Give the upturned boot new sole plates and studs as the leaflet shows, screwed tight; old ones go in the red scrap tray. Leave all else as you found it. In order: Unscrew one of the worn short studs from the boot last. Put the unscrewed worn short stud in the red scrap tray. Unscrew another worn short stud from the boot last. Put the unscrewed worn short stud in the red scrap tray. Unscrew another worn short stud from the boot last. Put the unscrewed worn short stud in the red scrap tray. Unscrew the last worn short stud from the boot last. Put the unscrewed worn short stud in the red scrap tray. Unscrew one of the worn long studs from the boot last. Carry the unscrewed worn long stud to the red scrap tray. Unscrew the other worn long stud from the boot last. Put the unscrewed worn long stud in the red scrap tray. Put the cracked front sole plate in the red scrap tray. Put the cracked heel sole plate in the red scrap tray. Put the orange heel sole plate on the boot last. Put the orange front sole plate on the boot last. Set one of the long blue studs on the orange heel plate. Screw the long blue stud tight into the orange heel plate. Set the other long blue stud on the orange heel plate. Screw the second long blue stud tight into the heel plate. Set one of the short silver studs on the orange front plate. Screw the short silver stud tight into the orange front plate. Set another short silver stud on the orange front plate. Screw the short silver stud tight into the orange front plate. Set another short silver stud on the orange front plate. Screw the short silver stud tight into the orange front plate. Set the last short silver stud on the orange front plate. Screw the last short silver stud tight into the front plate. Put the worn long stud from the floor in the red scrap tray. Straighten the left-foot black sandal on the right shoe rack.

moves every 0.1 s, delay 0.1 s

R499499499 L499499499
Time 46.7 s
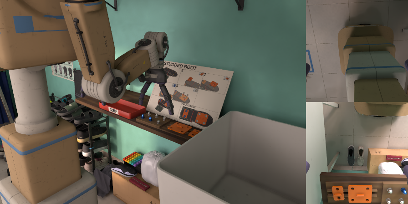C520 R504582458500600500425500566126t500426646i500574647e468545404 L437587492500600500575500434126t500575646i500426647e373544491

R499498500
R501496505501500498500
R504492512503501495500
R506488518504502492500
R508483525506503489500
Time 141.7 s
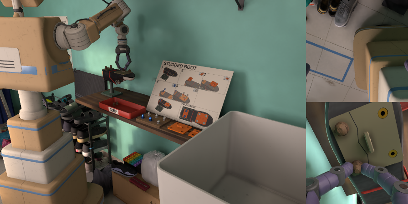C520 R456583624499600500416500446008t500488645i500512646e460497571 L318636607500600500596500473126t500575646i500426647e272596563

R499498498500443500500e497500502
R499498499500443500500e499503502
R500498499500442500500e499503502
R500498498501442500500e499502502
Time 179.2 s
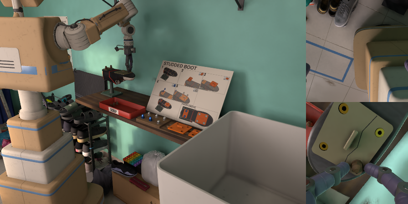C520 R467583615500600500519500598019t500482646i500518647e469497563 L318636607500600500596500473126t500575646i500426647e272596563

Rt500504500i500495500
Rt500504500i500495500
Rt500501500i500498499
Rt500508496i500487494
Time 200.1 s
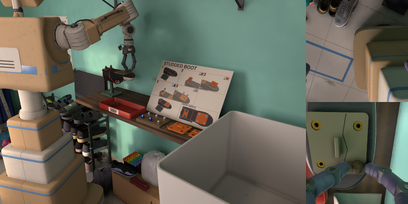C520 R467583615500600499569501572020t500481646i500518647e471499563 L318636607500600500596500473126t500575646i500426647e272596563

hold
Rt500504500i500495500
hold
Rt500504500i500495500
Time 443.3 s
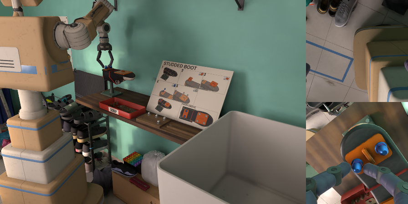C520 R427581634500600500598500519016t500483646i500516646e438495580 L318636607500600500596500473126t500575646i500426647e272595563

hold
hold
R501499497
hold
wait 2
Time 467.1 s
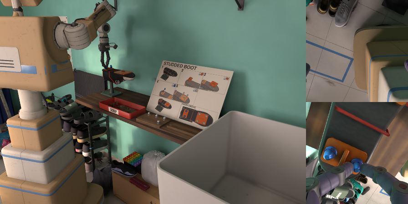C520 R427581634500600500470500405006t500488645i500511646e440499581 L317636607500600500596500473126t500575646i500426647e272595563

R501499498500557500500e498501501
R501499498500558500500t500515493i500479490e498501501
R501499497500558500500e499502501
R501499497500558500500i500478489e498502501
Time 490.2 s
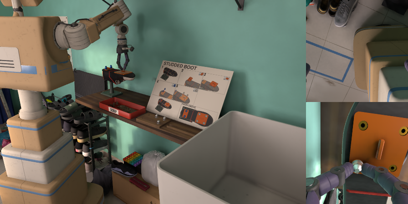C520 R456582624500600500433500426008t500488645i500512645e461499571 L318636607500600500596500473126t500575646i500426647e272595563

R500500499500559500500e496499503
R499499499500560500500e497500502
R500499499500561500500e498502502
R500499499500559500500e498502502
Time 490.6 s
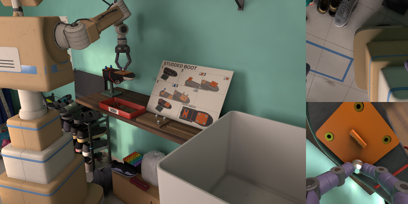C520 R456582625500600500400500504008t500488645i500512645e460499572 L318636607500600500596500473126t500575646i500426647e272595563

R499499499500559500500e499502501
R499499498500559500500e499501501
R499499498500558500500e499500500
R499499499500560500500
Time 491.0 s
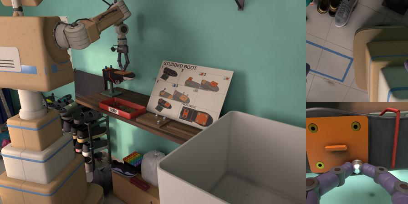C520 R457582624500600500430500571008t500488645i500512645e460500572 L318636607500600500596500473126t500575646i500426647e272595563

R499499499500560500500e499504502
R499499499501560500500e499499500
R499499498501559500500
R499499499500560500500e500505502
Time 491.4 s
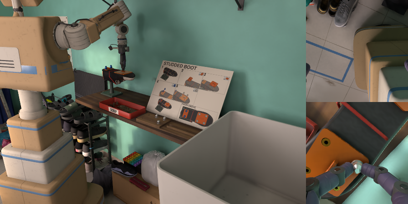C520 R456582624500600500520500598008t500488645i500512645e461500572 L318636607500600500596500473126t500575646i500426647e272595563

R499499499500556500500e498503503
R499498499500535500500
R499497499
R499497499
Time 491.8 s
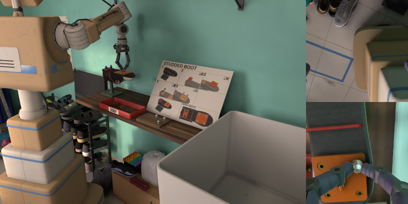C520 R456582624500600500575500566008t500488645i500512645e461501572 L318636607500600500596500473126t500575646i500426647e272595563

hold
R499497499
hold
Rt500515493i500479490
Rt500505498i500492497
Rt500499500i500501500
R499497499500496500500t500497500i500503500
R499497499500489500500
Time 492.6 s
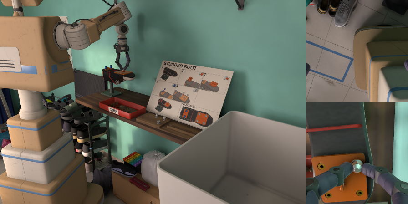C520 R456582624500600500575500567011t500486646i500514646e461501572 L318636607500600500596500473126t500575646i500426647e272595563

R499498499500471500500
R499500498500453500500e495492500
R499500498500444500500
R500500499500442500500
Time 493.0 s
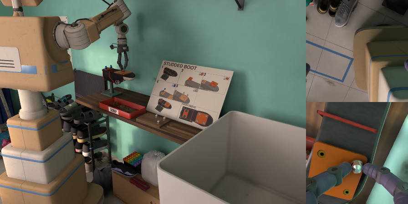C520 R456582624500600500533500594015t500484645i500516646e460499571 L318636607500600500596500473126t500575646i500426647e272595563

R500500499500442500500
R499499499501441500500e498499501
R499499498501441500500t500499500i500501500
R500499498500441500500e499502502
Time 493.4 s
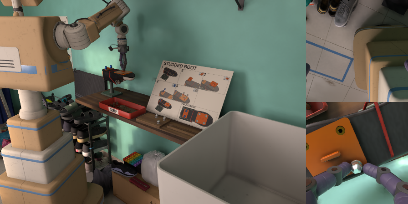C520 R456582624500600500449500586015t500484645i500516646e459496571 L318636607500600500596500473126t500575646i500426647e272595563

R500498499500443500500e498503503
R499499499500443500500t500499500e498503503
R499499498500441500500i500501500e499503502
R499499499500441500500t500499500
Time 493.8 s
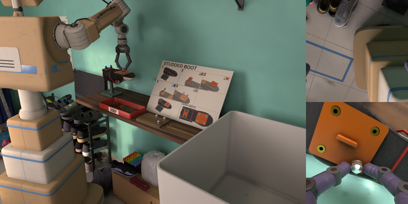C520 R456582624500600500402500519017t500483645i500516646e459496571 L318636607500600500596500473126t500575646i500426647e272595563

R500499499500441500500i500501501e498502502
R499498499500442499500
R499499498500441500500e499501501
R499499498500441500500t500499501e500503501
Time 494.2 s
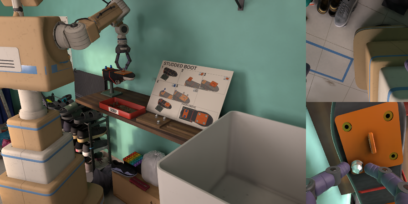C520 R456582624500600500422500437019t500482646i500518647e459496571 L318636607500600500596500473126t500575646i500426647e272595563

R500499499501442500500e501504501
R500499499500441500500e499503502
R499498499500442500500
R499498499500441500500e497500502
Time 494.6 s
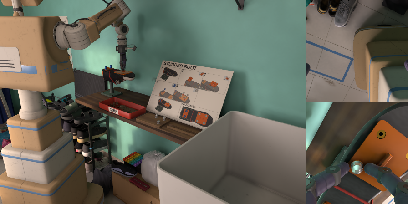C520 R456583624500600500485500401020t500481646i500518647e460497571 L318636607500600500596500473126t500575646i500426647e272595563

R500499498500441500500e499503501
R500499499501443500500
R500499499501441500500e499501501
R499498499500446500500e499504503
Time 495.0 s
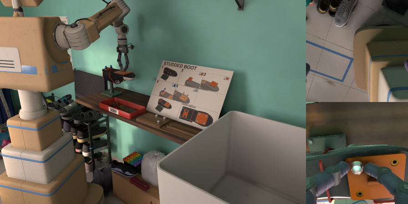C520 R456583624500600500573500432020t500481646i500518647e459496571 L318636607500600500596500473126t500575646i500426647e272595563

R499499498500465500500
hold
R500499498500498500500
R500498499
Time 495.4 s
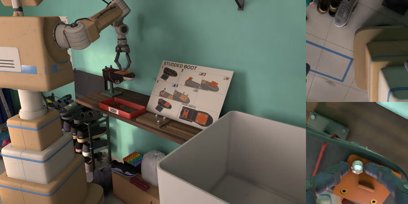C520 R456583624500600500595500468020t500481646i500518647e460496571 L318636607500600500596500473126t500575646i500426647e272595563

hold
Rt500506500i500494500
hold
Rt500506500i500494500
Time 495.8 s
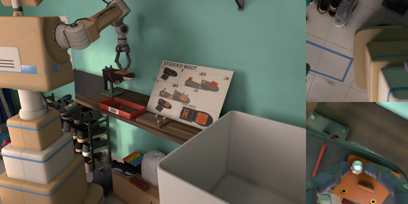C520 R456582624500600500595500468015t500484647i500515647e459496571 L318636607500600500596500473126t500575646i500426647e272595563

Rt500504500i500499500
Rt500508496i500489495
Rt500515493i500478489
R500499499500504500500t500520490i500470484
R499499499500524500500i500472485
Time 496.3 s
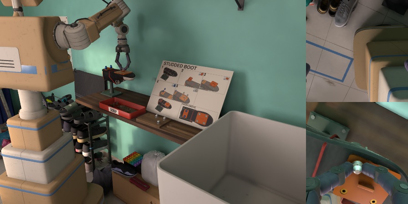C520 R456583624500600500595500468009t500488646i500513647e459496571 L318636607500600500596500473126t500575646i500426647e272595563

R499498499500546500500t500519490i500472485
R499498499500556500500
R499499498500558500500e501506502
R499498498500559500500e499501501
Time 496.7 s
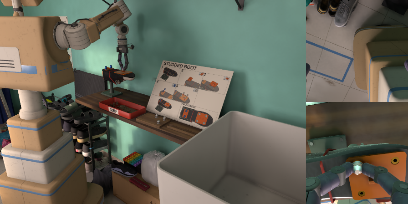C520 R456583624499600500554500416008t500488646i500512646e461499571 L318636607500600500596500473126t500575646i500426647e272595563

R499498498500559499500
R499498499500560499500e497502503
R499498499500559500500e497500502
R499498499500559500500e497499501
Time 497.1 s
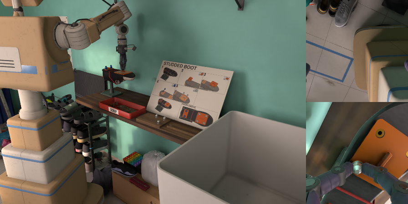C520 R456583624500600500471500404008t500488646i500512646e461500571 L318636607500600500596500473126t500575646i500426647e272595563

R499498499500560500500e498501501
R499498499500559500500e497500502
R499498499500559500500e497500502
R499498499500560500500
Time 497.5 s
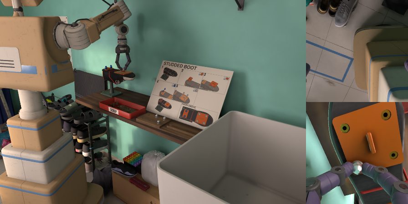C520 R456583624500600500408500461008t500488646i500512646e461500571 L318636607500600500596500473126t500575646i500426647e272595563

R499498499500560500500e498502502
R499498499500559500500e497499501
R499498499500559500500e498500501
R499498499500559500500e498501502
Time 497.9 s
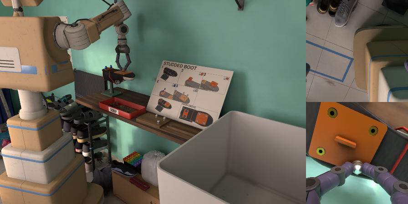C520 R456583624500600500411500545008t500488646i500512646e461500572 L318636607500600500596500473126t500575646i500426647e272595563

R499498499500560500500e498501502
R499498499500560500500e498501502
R499498499500559500500e498500501
R499498499500560500500e498500501
